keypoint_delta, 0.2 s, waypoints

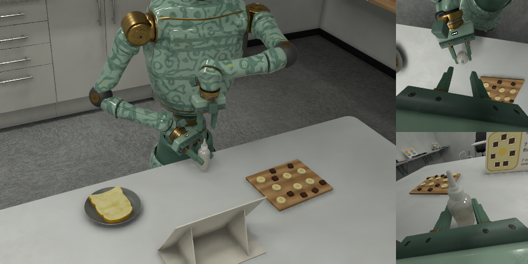R 89 1115 1518, 74 30 -60, -63 0 -78, 44. L 84 976 1521, -1 100 0, 92 1 39, 40. Base. Camera 1176, 3 55 83, 100 -6 0

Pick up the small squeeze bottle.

R500500500497499497503499504 L501499500 B500500500
